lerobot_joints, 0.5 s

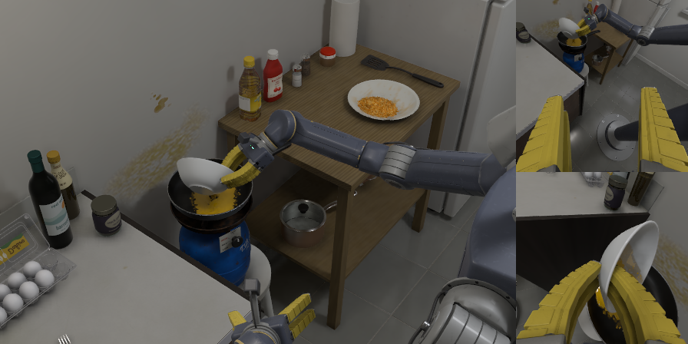R joints 51 24 -27 52 -117 74 -88, 831 -224 54, 46 70 -55, 86 -49 9, 2. L joints 16 47 18 143 -112 107 -23, 380 248 286, 32 -78 -54, -79 -54 30, 110. Camera -25 911 1298, 41 -64 -65, -85 -53 -1
{"right_j1.pos": 50.9, "right_j2.pos": 23.6, "right_j3.pos": -27.4, "right_j4.pos": 52.4, "right_j5.pos": -117.2, "right_j6.pos": 73.9, "right_j7.pos": -88.2, "right_grip.pos": 1, "left_j1.pos": 15.6, "left_j2.pos": 46.5, "left_j3.pos": 18.0, "left_j4.pos": 142.8, "left_j5.pos": -112.2, "left_j6.pos": 107.0, "left_j7.pos": -22.7, "left_grip.pos": 100}

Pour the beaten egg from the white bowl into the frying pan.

{"right_j1.pos": 52.0, "right_j2.pos": 20.8, "right_j3.pos": -20.7, "right_j4.pos": 43.3, "right_j5.pos": -108.9, "right_j6.pos": 74.8, "right_j7.pos": -85.4, "right_grip.pos": 0, "left_j1.pos": 15.6, "left_j2.pos": 46.5, "left_j3.pos": 18.1, "left_j4.pos": 142.8, "left_j5.pos": -112.2, "left_j6.pos": 107.0, "left_j7.pos": -22.7, "left_grip.pos": 100}
